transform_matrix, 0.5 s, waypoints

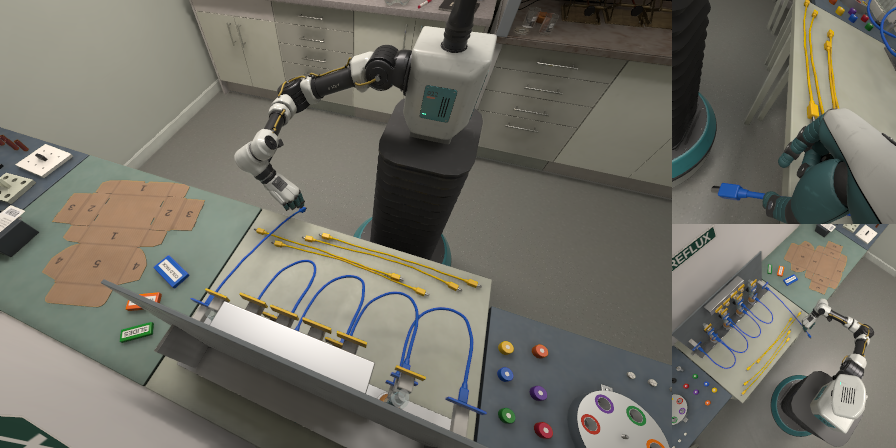R 356 -372 868, -16 5 -99, 26 96 1, 15, tips 15 26 124, 15 68 125, 7 43 74, -10 40 66, -21 39 59. Base. Camera 905 31 1679, -52 -24 -82, -37 93 -4
matrix: -0.952 0.264 -0.157 0.356 0.259 0.964 0.053 -0.372 0.165 0.009 -0.986 0.868; gripper: 0.015; thumb: 0.015 0.026 0.124; index: 0.015 0.068 0.125; middle: 0.007 0.043 0.074; ring: -0.010 0.040 0.066; little: -0.021 0.039 0.059
base: 0.000 0.000 0.000

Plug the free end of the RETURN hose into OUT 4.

matrix: -0.976 0.133 -0.172 0.335 0.131 0.991 0.024 -0.377 0.174 0.000 -0.985 0.858; thumb: 0.015 0.025 0.125; middle: 0.006 0.043 0.074
